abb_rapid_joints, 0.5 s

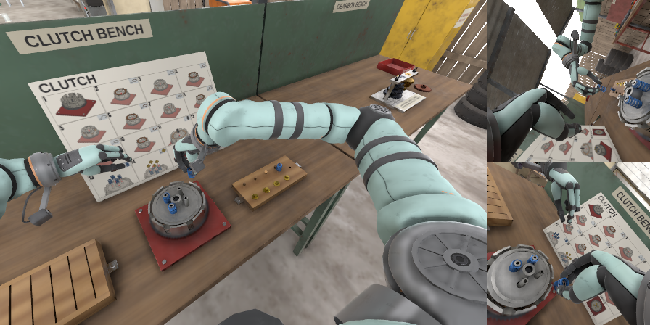R joints 69 59 -56 120 83 -85 73, 478 -114 166, 0 0 -100, 89 46 0, 11, tips 12 28 104, 20 52 105, 5 52 105. L joints 47 31 -23 89 121 -63 -53, 539 21 195, 31 -65 -70, 11 75 -65, 5, tips 13 -27 105, 13 -52 106, 6 -37 62. Torso joints 271. Base. Head -29 41. Camera 118 -41 551, 60 -37 -71, -48 -87 5
T_ROB_R: MoveAbsJ [68.9,59.2,-55.5,120.2,83.2,-84.6,73.2], vmax, fine, tool0;
T_ROB_R: g_MoveTo 11.0;
T_ROB_R: Set_thumb [12.5,28.3,104.1];
T_ROB_R: Set_index [20.3,51.8,105.2];
T_ROB_R: Set_middle [5.3,52.1,105.2];
T_ROB_L: MoveAbsJ [47.2,31.1,-22.9,89.2,121.3,-63.3,-52.6], vmax, fine, tool0;
T_ROB_L: g_MoveTo 4.6;
T_ROB_L: Set_thumb [12.8,-27.1,104.5];
T_ROB_L: Set_index [12.8,-51.9,105.7];
T_ROB_L: Set_middle [5.6,-36.5,62.1];
Set_torso [271.2];
Set_base [0.0,0.0,0.0];
Set_head [-29.2,40.5];

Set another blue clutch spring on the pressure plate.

T_ROB_R: MoveAbsJ [69.6,51.5,-59.0,117.7,77.8,-86.4,78.1], vmax, fine, tool0;
T_ROB_R: g_MoveTo 0.0;
T_ROB_R: Set_thumb [12.1,38.4,101.1];
T_ROB_R: Set_index [19.2,46.3,103.5];
T_ROB_R: Set_middle [5.2,46.5,103.1];
T_ROB_L: MoveAbsJ [47.1,31.1,-22.9,89.3,121.3,-63.3,-52.6], vmax, fine, tool0;
T_ROB_L: g_MoveTo 5.0;
T_ROB_L: Set_thumb [12.8,-27.5,104.6];
T_ROB_L: Set_index [12.5,-52.4,105.6];
T_ROB_L: Set_middle [5.5,-36.5,61.9];
Set_base [0.2,-0.1,0.0];
